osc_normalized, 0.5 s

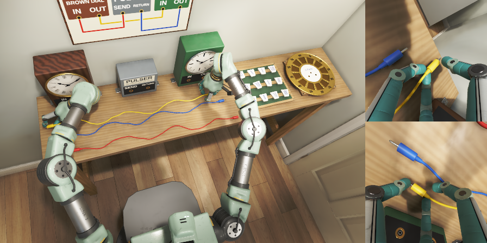R 597 -338 16, 0 4 -100, -8 100 4, 38, tips 0 -39 146, 18 10 147, -18 11 146. L 600 328 22, -1 66 -76, -3 75 66, 21, tips 0 39 147, 7 -4 147, -7 -4 146. Base. Camera 87 99 995, 37 -26 -89, -30 -94 14

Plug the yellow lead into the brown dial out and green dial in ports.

[0.002, 0.003, -0.001, 0.005, 0.007, 0.000, 0.61, 0.000, 0.000, 0.000, -0.026, -0.021, 0.003, 0.029, -0.015, 0.003, 0.000, 0.000, 0.000, 0.000, 0.000, 0.000, 0.71, 0.000, 0.000, 0.000, 0.000, 0.000, 0.000, 0.000, 0.000, 0.000, 0.000, 0.000, 0.000]
